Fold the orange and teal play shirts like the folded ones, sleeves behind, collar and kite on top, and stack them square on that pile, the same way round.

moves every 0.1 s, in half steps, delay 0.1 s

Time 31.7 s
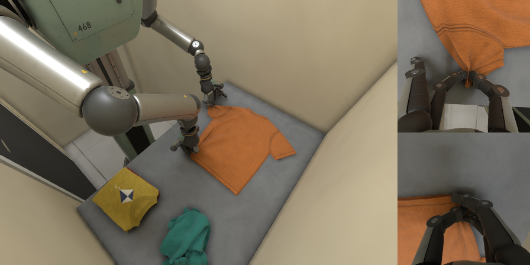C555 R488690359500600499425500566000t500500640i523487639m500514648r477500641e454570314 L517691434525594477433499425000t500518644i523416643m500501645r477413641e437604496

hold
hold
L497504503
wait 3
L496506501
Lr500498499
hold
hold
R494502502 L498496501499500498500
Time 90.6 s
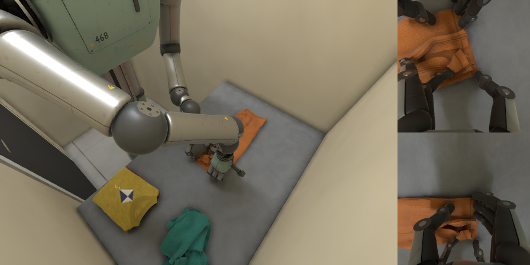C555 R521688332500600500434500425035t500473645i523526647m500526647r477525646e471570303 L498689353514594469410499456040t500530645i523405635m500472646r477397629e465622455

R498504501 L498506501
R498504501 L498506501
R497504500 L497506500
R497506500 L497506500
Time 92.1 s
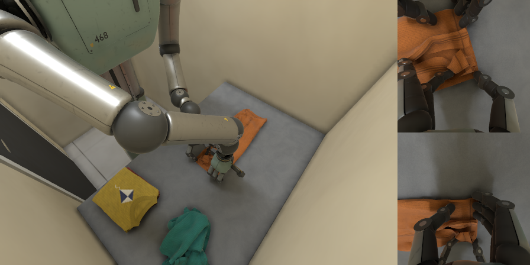C555 R521689332499600500434499425031t500475645i523523647m500524647r477524647e471571305 L498691353515594469410500456036t500527645i523402633m500473646r477397629e465622455

Rt500505500i500495500m500495500r500494500 L498504501t500494500m500504501
R500504503t500505500i500495500m500495500r500494500 L497504503t500494500m500504501
R501504504t500505500i500494500m500495500r500494500 L500506503t500494499m500505500
R501504504t500505500i500494500m500495500r500494500 Lt500494500m500505500
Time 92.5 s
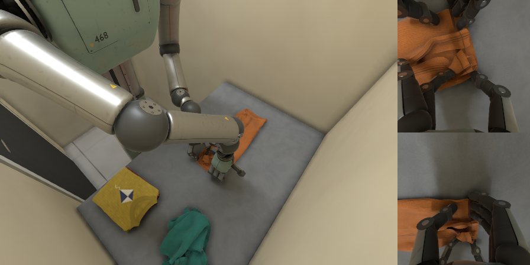C555 R522689333499600500434499425022t500479645i523517647m500520647r477519647e471571305 L499691353515594469410500456027t500521645i523400631m500476647r477397629e465622455

R501504504t500505500i500494500m500494500r500494500 L497504503t500494500m500505500
R501504504t500505500i500494500m500494500r500494500 L497504503t500495500m500499500
Rt500505500i500494500m500494500r500494500 L500504503t500495500m500499500
Rt500505500i500494500m500494500r500493500 Lt500494500
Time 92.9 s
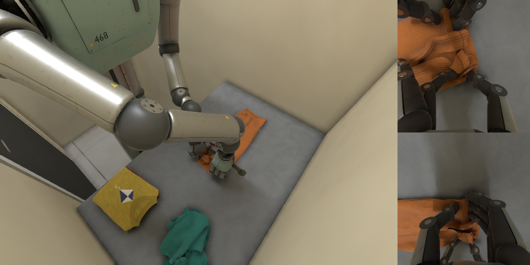C555 R522689333499600500434499425014t500484645i523511647m500516647r477514647e472571306 L500691353515594469410500456018t500515645i523400631m500479646r477397629e464622455

Rt500506499i500494499m500493499r500493499
R500504503t500506499i500494499m500493499r500493499 L498506501t500494500
Rt500506500i500494500m500498499r500493499 Lt500494500
Rt500505500r500494500 Lt500494499m500498501
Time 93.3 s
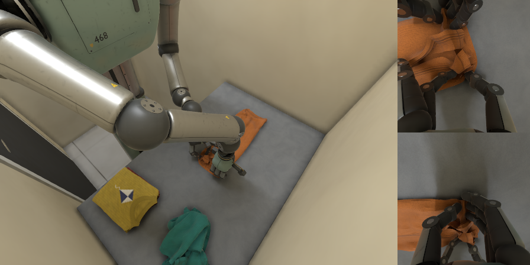C555 R523689333499600500434499425006t500488645i523504646m500511647r477508647e472571307 L500691353515594469410499456014t500511645i523400631m500479646r477397629e463622455

Rt500503500r500494500 Lt500493499
Rt500502499m500498499r500499499 Lt500498499m500499501
Rt500507497i500497499m500494499r500496498 L497504503t500494497i500499499m500507499r500503502
Rt500512494i500495497m500492497r500494496 Lt500490495i500502502m500514496r500506505
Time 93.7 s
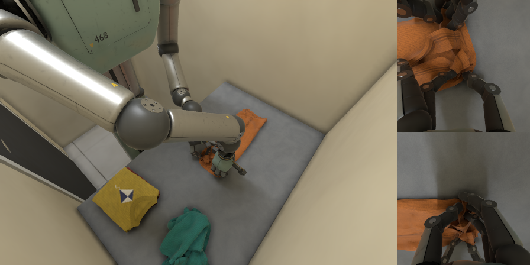C555 R523689334500600500434500425004t500490646i523500647m500512647r477505648e472571307 L500691353515594469410499456010t500506645i523400631m500479646r477397629e463622455

Rt500514494i500494497m500491497r500492497 L498506501t500488494i500506505m500518494r500506505
R497504500m500491497 Lt500490495i500507506m500515495r500506505
Rr500495498 Li500507506m500515495r500506505
Lt500491495i500506504r500507505
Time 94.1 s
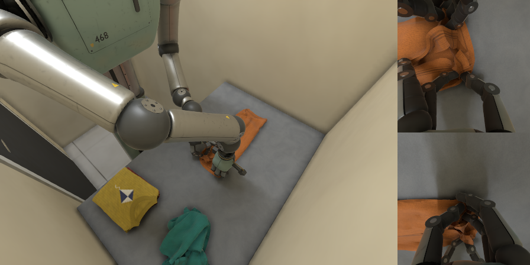C555 R523690334500600500434500425001t500494644i523495644m500512647r477501645e472571307 L500691353515594469410499456001t500502643i523404635m500483644r477403634e463622455

Li500504503r500507504
Lr500507504
Lr500507504
Lr500507504
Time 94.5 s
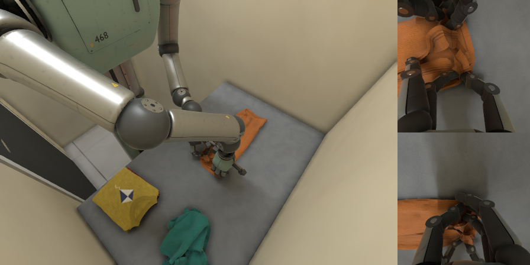C555 R523689334500600500434500425001t500494644i523494644m500512647r477500645e472571307 L500691353515594469410500456001t500502643i523411640m500483644r477409638e464622455

hold
Li500501500r500507504
hold
Lt500490495
Li500504502
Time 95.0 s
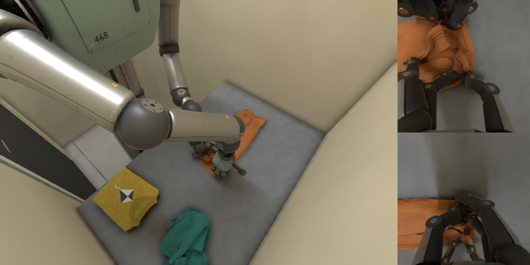C555 R523689334500600500434500425001t500494644i523494644m500512647r477500645e472571307 L500691353515594469410500456001t500502643i523412640m500484644r477410638e464622455

Li500506503
Li500506503
Li500505503
R497502500 L497502503498500501500i500505502
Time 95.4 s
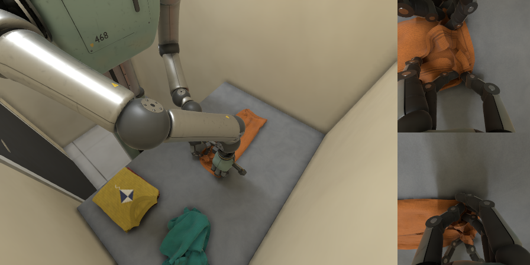C555 R523689334500600500434500425001t500494644i523494644m500512647r477500645e472571307 L500691353515594469410500456001t500502643i523418643m500484645r477410638e464622455

R500492503e495504497 L500490506496498501500
R507478508e493502495 L501478510493498498500i500502501
R510468512t500510495 L503468513490498498500i500501500r500506503
R512462514 L507462518489496496500r500505503
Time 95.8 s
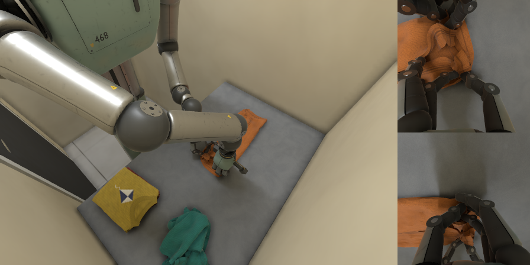C555 R524687335500600500434500425000t500496644i523494644m500513648r477498644e471572306 L500688355516593466411499455001t500502643i523421645m500484645r477415641e463621457

R514460517500500497500m500489496 L508460519488496495500
R518458518 L511458522488496495500r500504502
R520458523 L514458525488496495500r500504502
R522456523500500497500 L518458527488496492500
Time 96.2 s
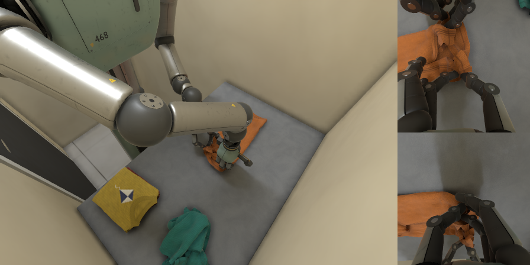C555 R528678338501600500434501425000t500496644i523494644m500513648r477498644e473567306 L503679359520589459412498453001t500502643i523423645m500484645r477420644e458617464

R524458524502502496500 L519460528489496491500e497478539
R526458528502500496500 L520458530491496492500e500476543
R528458529502500496500 L522460531489494494500e500474543
R529460531502500496500 L523462536489494494500e500472543
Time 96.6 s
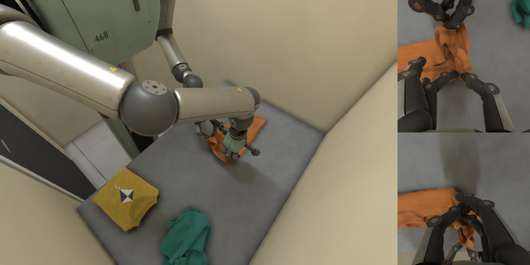C555 R534669344503600501434503425000t500496644i523494644m500513648r477498644e476562309 L508670365526584453413499450001t500502643i523423645m500484645r477423645e456612473

R529462531502500496500 L524464537491496492500
R529464531502500496500 L524466534491496492500
R527468532502500496500 L523468533489496494500
R528470529502500496500 L525472532489496494500
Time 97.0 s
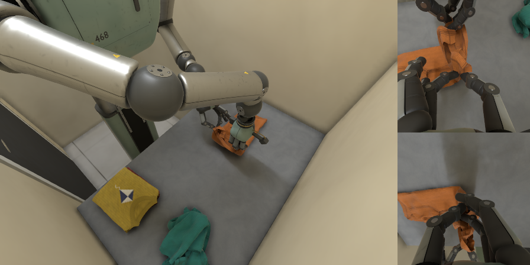C555 R541661351506600502434506425000t500496644i523494644m500513648r477498644e479559314 L514663373532579448415499447001t500502643i523423645m500484645r477423645e456605483

R525474526502500496500 L523474530492498494500
R520480523500500497500 L518478524493498495500
R510486512 L509488513
R501494504
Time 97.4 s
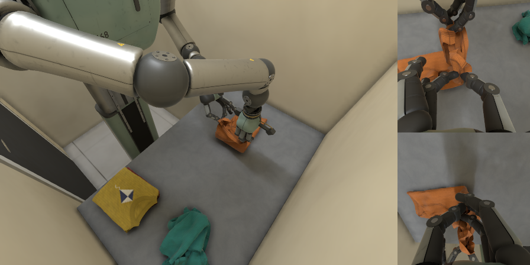C555 R546657357508600503434508425000t500496644i523494644m500513648r477497644e481556320 L519658379536574444416499445001t500502643i523423645m500484645r477423645e459599491

hold
hold
hold
hold
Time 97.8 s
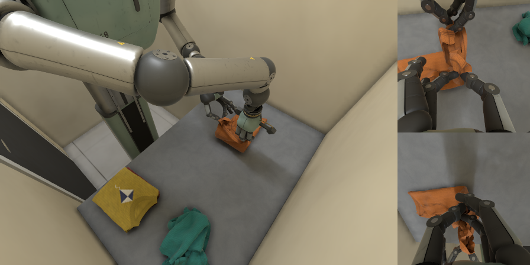C555 R546656356508600503434508425000t500496644i523494644m500513648r477497644e481556321 L519658379536574444416499445001t500502643i523423645m500484645r477423645e460598491

L497500503
L497500503
hold
hold
R496498498
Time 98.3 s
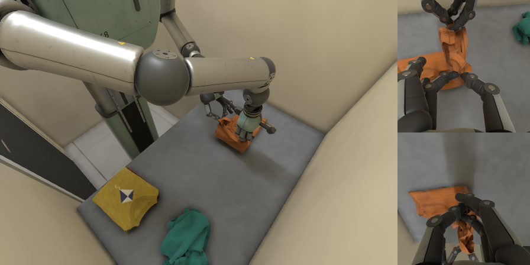C555 R546656357508600503434508425000t500496644i523494644m500513648r477497644e481556321 L519658379536574444416499445001t500502643i523423645m500484645r477423645e460598492

R493498495 L496498495 B500501502
R490498488500502500500 L491498489500502500500 B501503504
R486498480500504500500 L489498484500504500500 B501505507
R482498473500504500500 L486500478500504500500 B501506510
